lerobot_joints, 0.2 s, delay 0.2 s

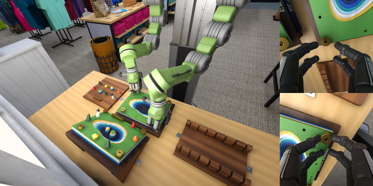R joints -7 -27 66 71 127 144 -71, 428 -140 66, -3 7 -100, -93 -38 0, 21, tips 19 -18 146, 18 18 146, -18 13 145, -18 -12 145. L joints -12 25 21 65 119 144 121, 590 102 89, 1 7 -100, -98 21 0, 34, tips 19 25 146, 18 -25 146, -18 -25 147, -18 25 147. Torso joints 760. Base. Camera 873 235 622, -55 -44 -71, -54 83 -10
{"right_j1.pos": -6.7, "right_j2.pos": -27.4, "right_j3.pos": 66.1, "right_j4.pos": 71.2, "right_j5.pos": 127.0, "right_j6.pos": 144.2, "right_j7.pos": -71.1, "right_grip.pos": 16, "right_thumb_x.pos": 18.5, "right_thumb_y.pos": -18.2, "right_thumb_z.pos": 146.3, "right_index_x.pos": 18.4, "right_index_y.pos": 18.3, "right_index_z.pos": 146.2, "right_middle_x.pos": -18.4, "right_middle_y.pos": 12.6, "right_middle_z.pos": 144.6, "right_ring_x.pos": -18.4, "right_ring_y.pos": -12.5, "right_ring_z.pos": 144.7, "left_j1.pos": -12.5, "left_j2.pos": 25.3, "left_j3.pos": 21.3, "left_j4.pos": 64.5, "left_j5.pos": 118.7, "left_j6.pos": 144.2, "left_j7.pos": 121.5, "left_grip.pos": 27, "left_thumb_x.pos": 18.9, "left_thumb_y.pos": 24.5, "left_thumb_z.pos": 146.2, "left_index_x.pos": 18.4, "left_index_y.pos": -25.2, "left_index_z.pos": 146.5, "left_middle_x.pos": -18.4, "left_middle_y.pos": -24.7, "left_middle_z.pos": 146.7, "left_ring_x.pos": -18.4, "left_ring_y.pos": 24.7, "left_ring_z.pos": 146.6, "t1.pos": 760.4, "forward.pos": 0.0, "left.pos": 0.0, "turn_left.pos": 0.0}

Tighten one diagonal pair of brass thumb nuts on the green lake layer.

{"right_j1.pos": -6.6, "right_j2.pos": -26.6, "right_j3.pos": 63.8, "right_j4.pos": 73.4, "right_j5.pos": 127.4, "right_j6.pos": 143.9, "right_j7.pos": -64.0, "right_grip.pos": 4, "right_thumb_x.pos": 18.5, "right_thumb_y.pos": -12.8, "right_thumb_z.pos": 144.1, "right_index_x.pos": 18.4, "right_index_y.pos": 9.9, "right_index_z.pos": 143.3, "right_middle_x.pos": -18.4, "right_middle_y.pos": 9.8, "right_middle_z.pos": 143.6, "right_ring_x.pos": -18.4, "right_ring_y.pos": -9.4, "right_ring_z.pos": 143.7, "left_j1.pos": -12.5, "left_j2.pos": 25.3, "left_j3.pos": 21.2, "left_j4.pos": 64.5, "left_j5.pos": 118.8, "left_j6.pos": 144.2, "left_j7.pos": 121.5, "left_grip.pos": 27, "left_thumb_x.pos": 19.0, "left_thumb_y.pos": 25.0, "left_thumb_z.pos": 146.2, "left_index_x.pos": 18.4, "left_index_y.pos": -25.7, "left_index_z.pos": 146.4, "left_middle_x.pos": -18.4, "left_middle_y.pos": -24.3, "left_middle_z.pos": 146.2, "left_ring_x.pos": -18.4, "left_ring_y.pos": 24.2, "left_ring_z.pos": 146.1, "t1.pos": 760.4, "forward.pos": 0.0, "left.pos": 0.0, "turn_left.pos": 0.0}
